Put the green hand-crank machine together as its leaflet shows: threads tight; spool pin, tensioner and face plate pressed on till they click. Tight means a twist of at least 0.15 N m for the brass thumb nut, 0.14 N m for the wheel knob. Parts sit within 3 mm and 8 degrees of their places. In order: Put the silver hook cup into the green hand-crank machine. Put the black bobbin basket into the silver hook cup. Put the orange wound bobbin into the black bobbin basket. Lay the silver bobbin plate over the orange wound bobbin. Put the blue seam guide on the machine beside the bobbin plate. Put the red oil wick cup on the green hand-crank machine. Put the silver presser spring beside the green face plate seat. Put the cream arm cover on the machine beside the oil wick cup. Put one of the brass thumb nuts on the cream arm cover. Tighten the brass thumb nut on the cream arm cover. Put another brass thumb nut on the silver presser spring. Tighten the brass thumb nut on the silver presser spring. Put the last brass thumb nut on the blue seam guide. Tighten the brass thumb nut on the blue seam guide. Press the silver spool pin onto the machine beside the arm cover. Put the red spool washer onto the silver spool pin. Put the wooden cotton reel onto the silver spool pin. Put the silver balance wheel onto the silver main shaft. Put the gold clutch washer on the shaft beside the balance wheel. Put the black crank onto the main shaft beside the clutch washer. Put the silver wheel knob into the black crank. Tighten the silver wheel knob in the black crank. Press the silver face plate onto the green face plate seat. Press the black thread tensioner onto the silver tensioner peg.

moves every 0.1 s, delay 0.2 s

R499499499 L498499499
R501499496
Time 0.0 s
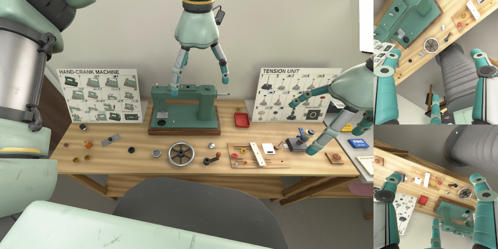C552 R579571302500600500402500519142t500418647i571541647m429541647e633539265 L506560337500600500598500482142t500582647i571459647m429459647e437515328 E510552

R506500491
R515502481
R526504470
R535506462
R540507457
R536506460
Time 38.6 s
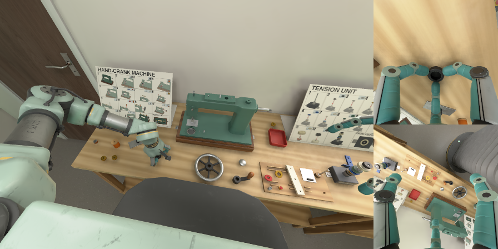C552 R597574283500600500402500519142t500418647i571541647m429541647e642543237 L464672335502600508483509402030t500523633i520489633m479488632e405573324 E510552

Lt500500499i497502498m503502498
Lt500498498i495503496m505503497
L499500499
Lt500496498i494503497m506503497
hold
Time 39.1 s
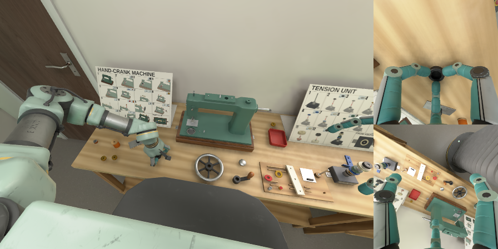C552 R597574283500600500402500519142t500418647i571541647m429541647e642543237 L464672335502600508483509402027t500522632i518490633m481489632e405573324 E510552

Lt500495498i493504496m507504496
Li492504496m508504496
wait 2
L499498499
L500495499
L501488500
L505480502501500500500
L516471507502500500500
L529465513504500500500
L545463519505500500500
L556464524507500499500
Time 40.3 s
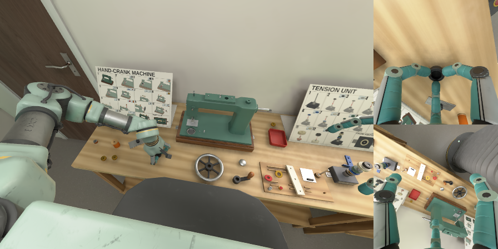C552 R597574283500600500402500519142t500418647i571541647m429541647e643543237 L465667335502600509483509402027t500522632i517490633m481489633e406570325 E510552

L563468526507500499500
L565472527508500499500
L564477529508500499500
L559483530507500499500
L547491529505500499500
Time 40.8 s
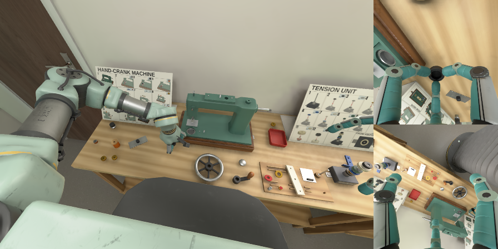C552 R597574283500600500402500519142t500418647i571541647m429541647e642543237 L486655344503598517483517403027t500522632i517490633m481489633e422564332 E510552

L533498525503500499500
L518502518502500499500
L508502511
L502501506
hold
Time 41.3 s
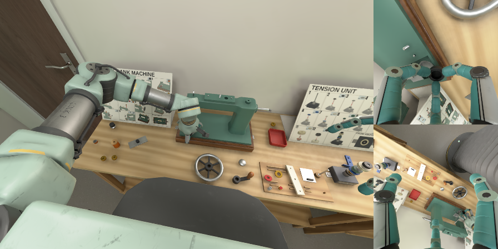C552 R597574283500600500402500519142t500418647i571541647m429541647e642543237 L504652355503597523483523404027t500522632i517490633m481489633e438564335 E510552

hold
hold
hold
hold
hold
L499500500
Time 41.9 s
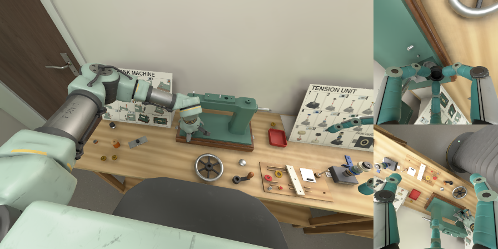C552 R597574283500600500402500519142t500418647i571541647m429541647e642543237 L505652357504597524483524404027t500522632i517490633m481489633e439564335 E510552

L500501503
L500503507
L501505511
L501507513
L502508512
L501507509
L500506506
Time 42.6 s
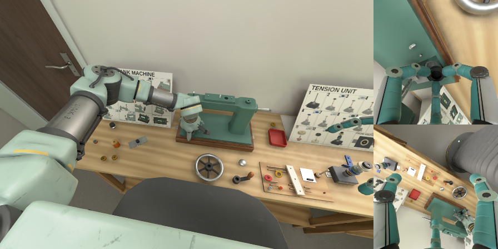C552 R597574283500600500402500519142t500418647i571541647m429541647e642543237 L506654360504597524483524404027t500522632i517490633m481489633e441565335 E510552

L499504503
L499503501
hold
hold
hold
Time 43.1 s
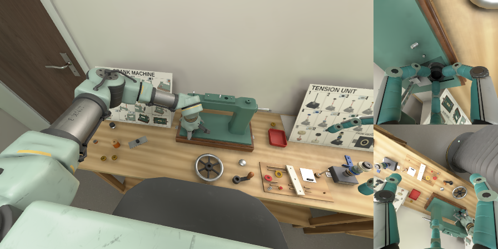C552 R597574283500600500402500519142t500418647i571541647m429541647e642543237 L506657363504597524483524404027t500522632i517490633m481489633e442568335 E510552

hold
Lt500497499i496502498m504502498
Lt500501500i499500500m501500500
Lt500502500i501499500m499499500
Lt500503500i503498500m497498500
Lt500504500i504498500m496498500
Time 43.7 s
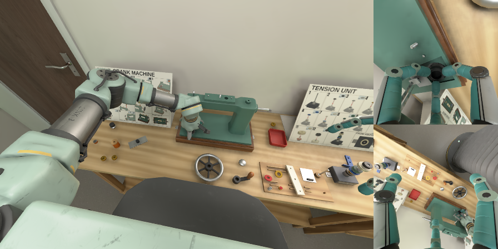C552 R597574283500600500402500519142t500418647i571541647m429541647e642543237 L506657363504597524483524404027t500523632i517490633m481489633e442568334 E510552

Lt500504500i504498500
Lt500504500
hold
hold
Lt500502501
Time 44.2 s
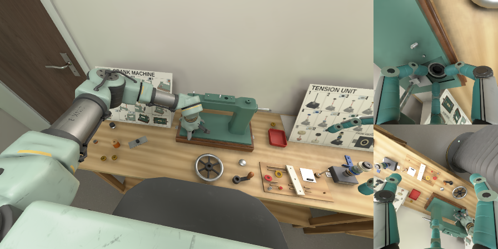C552 R597574283500600500402500519142t500418647i571541647m429541647e642543237 L506657363504597524483524404037t500528632i522487633m477487633e442568335 E510552

L499498498
L498496497
L498490493t500502502i502499500m499499500
L497481489
L497475486t500499500
L497473485t500498499e491487501
L497479487e495490501
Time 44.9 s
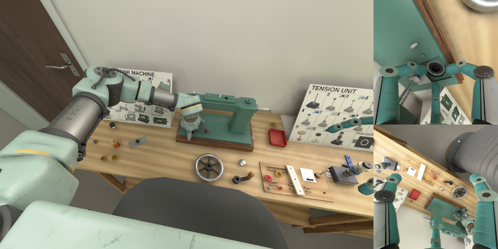C552 R597574283500600500402500519142t500418647i571541647m429541647e642543237 L506654361504597524483524404040t500530634i523486633m476486633e441566335 E510552

L498486492
hold
hold
hold
hold
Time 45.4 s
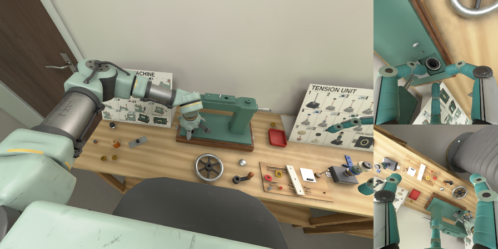C552 R597574283500600500402500519142t500418647i571541647m429541647e642543237 L505648357504597524483524404040t500528633i524486633m476486633e439562335 E510552

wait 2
L492498498500498500500t500499500i499501499m501501499
L483498497500496500500t500497499i496503498m504502498
L466498495499492499500t500497500i497502500m503502500
L450499493499489499500t500499500i498501500m501501500
L437499493498486499500t500497499i496502498m504502498
L430499492498484499500t500501500i499500500m501500500
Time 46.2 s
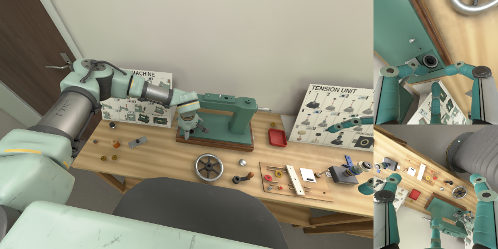C552 R597574283500600500402500519142t500418647i571541647m429541647e642543237 L501647357503597524486524404034t500526632i521488632m478488632e435561335 E510552

L427499493498483499500t500498499i497501499m503501499
L426500494498483499500t500498501i501499502m500500502
L425500496498483500500t500498500i499501500m501501500
L425500497498483500500t500499501i501500501m499500501
L425500498498482500500
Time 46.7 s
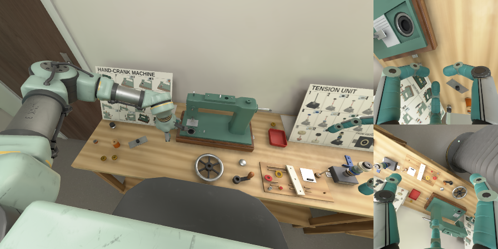C552 R597574283500600500402500519142t500418647i571541647m429541647e642543237 L476647355500598522507522403029t500524632i519489632m481489631e413560330 E510552

L425501498499482500500
L425502499499482500500
L425502499499483500500
L425503500499483500500
L425503500499483500500
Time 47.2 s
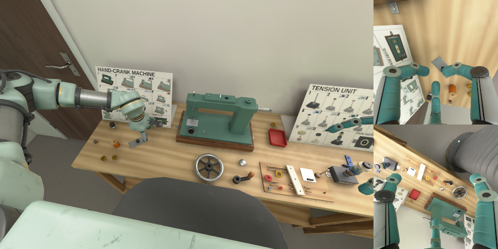C552 R597574283500600500402500519142t500418647i571541647m429541647e642543237 L447648355496598519530520407029t500523633i519489633m480489632e392559318 E510552

L426504500500482500500
L426505500500482501500
L426506500500482501500
L426507500500482501500
L426509499500483501500
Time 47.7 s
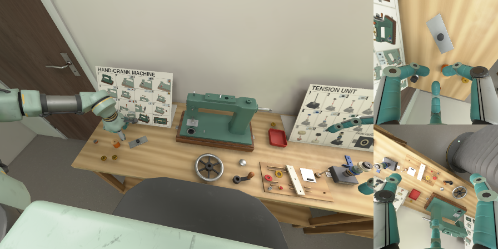C552 R597574283500600500402500519142t500418647i571541647m429541647e643543237 L418650356492598516551518416029t500523633i519489633m480489632e377558304 E510552

L428511499500483501500
L434514498500484501500
L442517498501486501500
L458518498501490501500
L473517498
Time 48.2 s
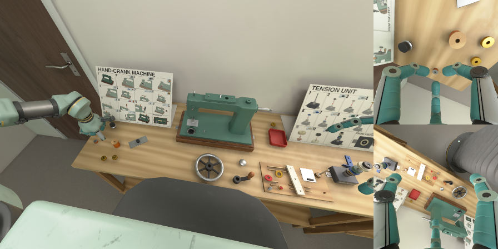C552 R597574283500600500402500519142t500418647i571541647m429541647e643543237 L390654357487598513569519430029t500523633i519489633m480489632e370560295 E510552

L487512499500497500500
L495507499
L499503499500499500500
hold
hold
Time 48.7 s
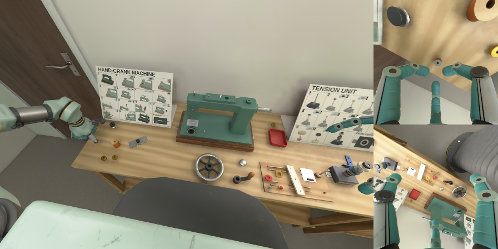C552 R597574283500600500402500519142t500418647i571541647m429541647e643543237 L378661356486598512575519436029t500523633i519489633m480489632e370562294 E510552

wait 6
L501498499
hold
hold
L501501500
L501506500
L501513500
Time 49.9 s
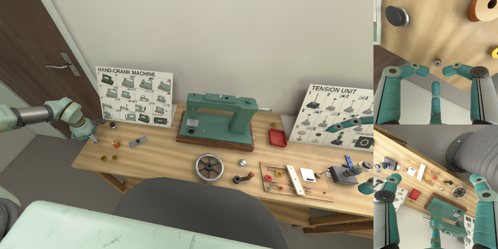C552 R597574283500600500402500519142t500418647i571541647m429541647e643543237 L378661356485598512575519437029t500523633i519489633m480489632e370562294 E510552

L500520500
L500523500
L500523500
L500518499
L500512499
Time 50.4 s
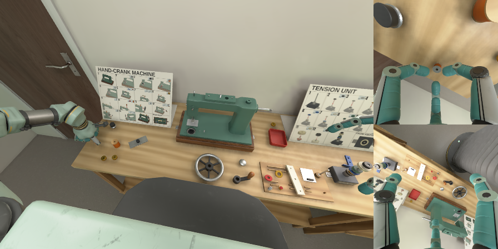C552 R597574283500600500402500519142t500418647i571541647m429541647e643543237 L378668357485598512575519437029t500523633i519489633m480489632e371565296 E510552

L500506499
L500502499
hold
hold
Lt500496500i496502500m503502500
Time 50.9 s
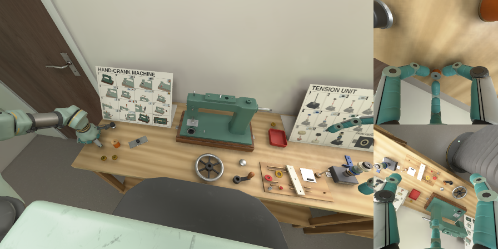C552 R597574283500600500402500519142t500418647i571541647m429541647e643543237 L378672357485598512575519437029t500523633i519489633m480489632e373568297 E510552

Lt500495500m504502500
Lt500495500i496502500m504502500
Lt500496500i496502500m504502500
Lt500496500i496502500m504502500
Lt500496500i496503500m504502500
Lt500501500i499500500m501500500
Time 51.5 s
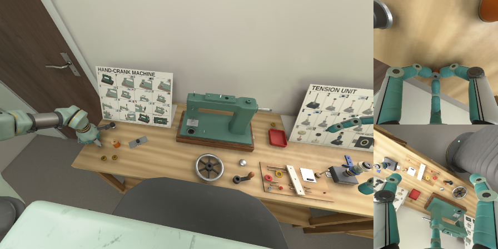C552 R597574283500600500402500519142t500418647i571541647m429541647e643543237 L378672357485598512575519437019t500517633i515491633m484491632e373568297 E510552

Lt500499498i497502497m503502497
Lt500498497i495503496m505503496
Lt500497498
Lt500496498
Li495503497m505503498
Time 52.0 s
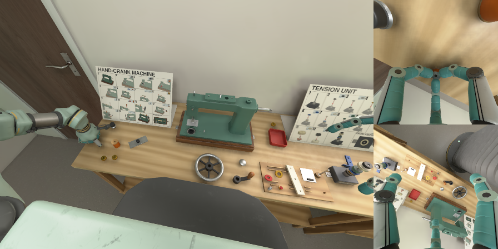C552 R597574283500600500402500519142t500418647i571541647m429541647e643543237 L378672357485598512575519437015t500516632i513493632m486492632e373568298 E510552

Lt500495498i494504497m506503497
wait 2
L500498499
L500496499
L501489499
L504481499501501500500
L514470498501504500500
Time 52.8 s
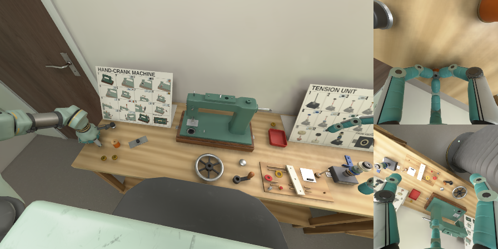C552 R597574283500600500402500519142t500418647i571541647m429541647e643543237 L378672357485598512575519437014t500515633i512492633m486492632e373568297 E510552

L526462497500508500500
L540458496500511499500
L550457495499514499500
L559460495500516499500e503482508
L564463494500517500500e507484513
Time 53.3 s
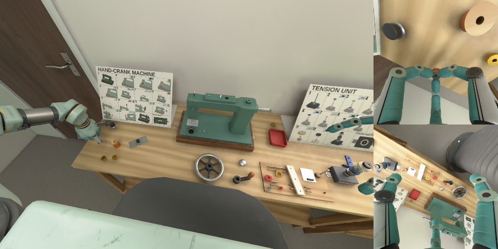C552 R597574283500600500402500519142t500418647i571541647m429541647e643543237 L385661356486598514571519432014t500515633i512492633m486492632e370563295 E510552

L567468494500517500500
L568472493500517500500
L570477493500517500500
L571481493500517499500
L573486493500517499500
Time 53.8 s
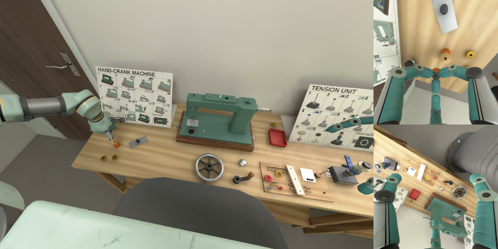C552 R597574283500600500402500519142t500418647i571541647m429541647e643543237 L409648354490598516554519418014t500515633i512492633m486492632e372557299 E510552

L573489493501517499500
L574493493501517500500
L574495493501517500500t500495497i495505496m505504497
L574498493501517500500
L574500494501517500500
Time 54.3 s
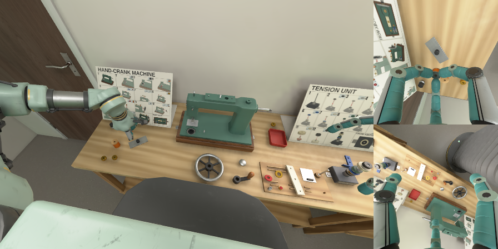C552 R597574283500600500402500519142t500418647i571541647m429541647e643543237 L437643352495598519534519408014t500515633i512492633m486492632e383556311 E510552

L573502495501517500500
L573504497502517500500
L573506498502517500500
L573508500502517500500
L573510502502517500500
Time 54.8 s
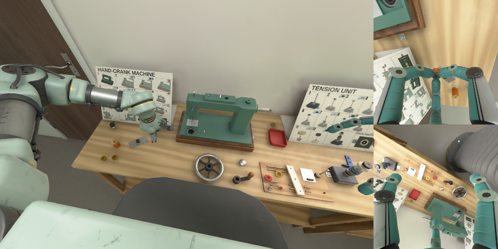C552 R597574283500600500402500519142t500418647i571541647m429541647e642543237 L466643350499598521512521403014t500515633i512493633m486493633e403558325 E510552

L571511506502516500500
L565513510502514500500
L557514513502512500500
L541514514502509500500
L526512514
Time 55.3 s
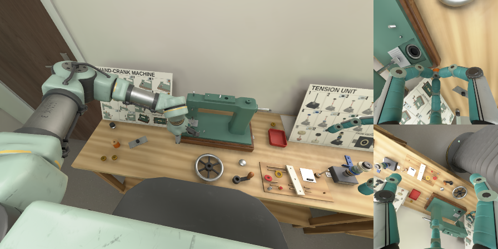C552 R597574283500600500402500519142t500418647i571541647m429541647e642543237 L494647351503597523491523403014t500515633i512493633m486493633e428562334 E510552

L513508511
L505504507500501499500
hold
hold
hold
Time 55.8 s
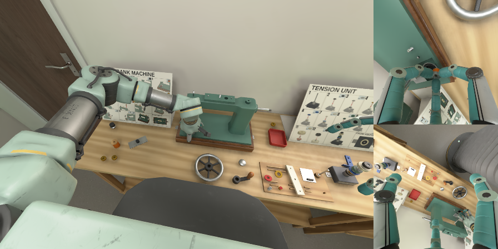C552 R597574283500600500402500519142t500418647i571541647m429541647e642543237 L506652356504597524483524404014t500515633i512493633m486493633e439566335 E510552

hold
Lt500495496i496506496
hold
hold
hold
hold
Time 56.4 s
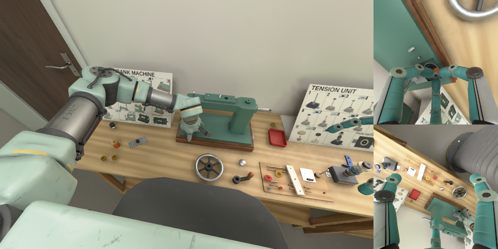C552 R597574283500600500402500519142t500418647i571541647m429541647e642543237 L506652356505597524483524404014t500516633i513494633m486493633e439566335 E510552

L498499499
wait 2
L498500501
L498501503
L498503508
L499505512
L499507514i495503496
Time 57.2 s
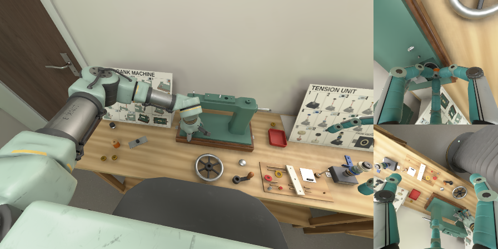C552 R597574283500600500402500519142t500418647i571541647m429541647e642543237 L505653357505597524483524404014t500516633i513494633m486493633e439566335 E510552

L500508514
L500508510
L500507506
L499505503
L499503501501500500500
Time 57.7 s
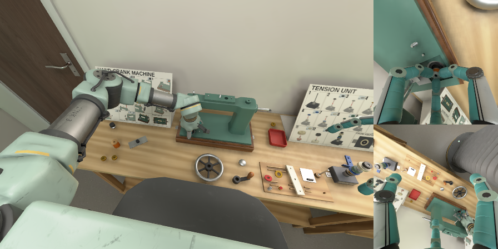C552 R597574283500600500402500519142t500418647i571541647m429541647e642543237 L506656362505597524483524404014t500516632i513494632m486493633e440568334 E510552

hold
hold
hold
Lt500496498i496503498m505503497
Lt500499499i499501499m502501499
Lt500501500i501500500m499500500
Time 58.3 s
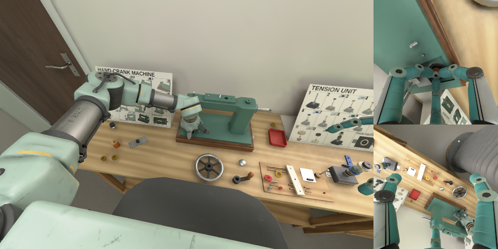C552 R597574283500600500402500519142t500418647i571541647m429541647e642543237 L506657363505597524483525405014t500516632i513494632m486493633e441569334 E510552

Lt500502500i502499500m498499500
Lt500504500i503498500m496498500
Lt500504500i505497500m496497500
hold
Lt500502500i502498500m499499500
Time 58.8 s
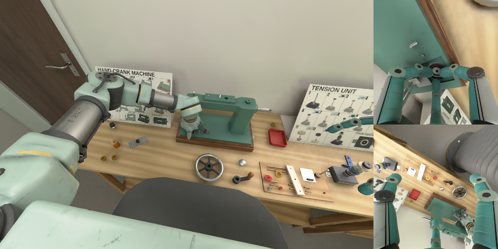C552 R597574283500600500402500519142t500418647i571541647m429541647e642543237 L506657363505597524483525405018t500518632i514493633m484492633e441569334 E510552

hold
L498497498t500502501
L498493495t500505501i503498500m497498500
L497485491t500510501i507496500m494496500
L497477487t500507500i506496500
L497474485t500503500
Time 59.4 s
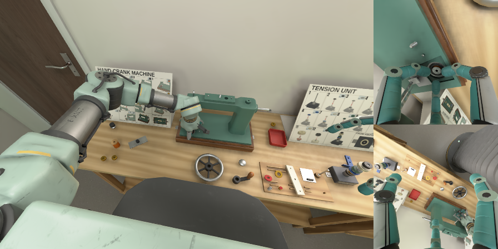C552 R597574283500600500402500519142t500418647i571541647m429541647e642543237 L506657363505597524483525405027t500522633i518490633m481490633e441569334 E510552

L497476485
L497483490t500499500
L498490494
hold
hold
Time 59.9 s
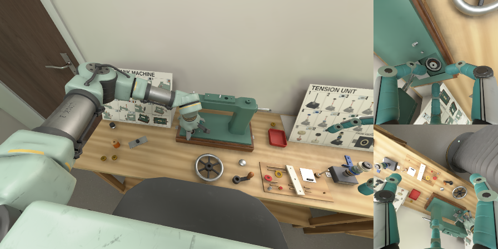C552 R597574283500600500402500519142t500418647i571541647m429541647e642543237 L505649358505597525483525405040t500529633i524486633m476486633e438563335 E510552

hold
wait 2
L493494495499499500500
L487487491499498500500
L474476485498496499500
L464465478497494499500
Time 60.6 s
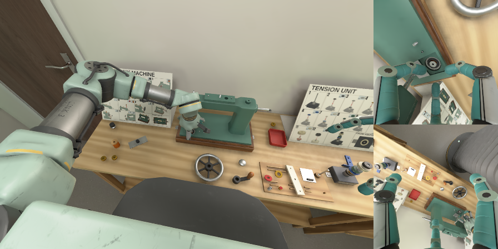C552 R597574283500600500402500519142t500418647i571541647m429541647e642543237 L505648357505597524483525405040t500528633i524486633m476486633e438562335 E510552

L454457474496492499500
L450452470495491499500
L447450470495490499500
L447449470494490499500
L446449470494490499500
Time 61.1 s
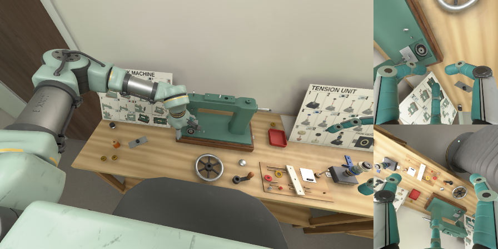C552 R597574283500600500402500519142t500418647i571541647m429541647e642543237 L491635350504598521491521403040t500528633i524486633m476486633e423553333 E510552

L446449470494490500500
L446449471494490500500
L446449471494490500500
L446449471495489500500
L445449471495489500500
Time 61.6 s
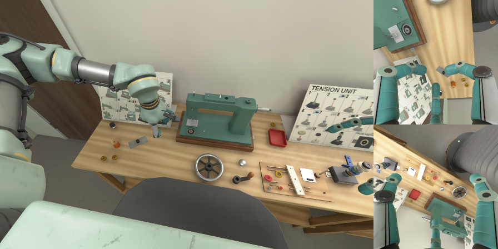C552 R597574283500600500402500519142t500418647i571541647m429541647e642543237 L471616339503599515505514401040t500528633i524486633m476486633e401540324 E510552

L445449471495489500500
L445450471494490500500
L446450471494490500500
L446450471494490501500
L447451471495490501500
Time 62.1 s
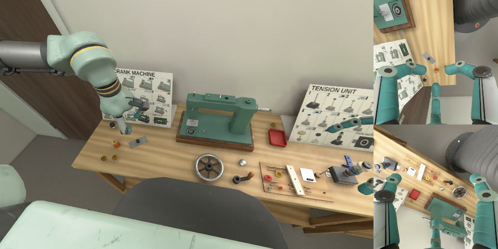C552 R597574283500600500402500519142t500418647i571541647m429541647e643543237 L450597329501600509519508402040t500528633i524486633m476486633e381532306 E510552

L450454472495490501500
L460462476496492501500
L471472482496494501500
L483483489
hold
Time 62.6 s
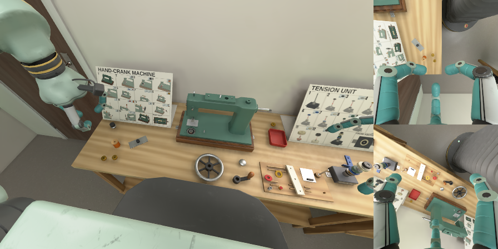C552 R597574283500600500402500519142t500418647i571541647m429541647e643543237 L430579319500600503531502405040t500528633i524486633m476486633e367532287 E510552

hold
hold
hold
hold
hold
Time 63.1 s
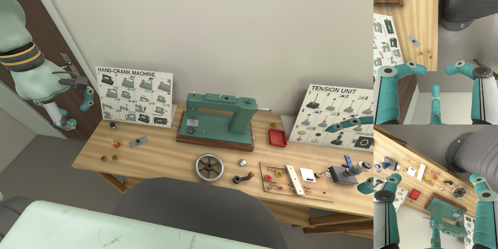C552 R597574283500600500402500519142t500418647i571541647m429541647e643543237 L425575316500600500534500406040t500528633i524486633m476486633e365532284 E510552

hold
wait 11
R502504503t500508500i493496500m507496500
R505511509500501500500t500512500i490494500m510494500
R511524519500504501500t500511500i491495500m509495500
R517537527501507502500t500508499i491495499m509495499
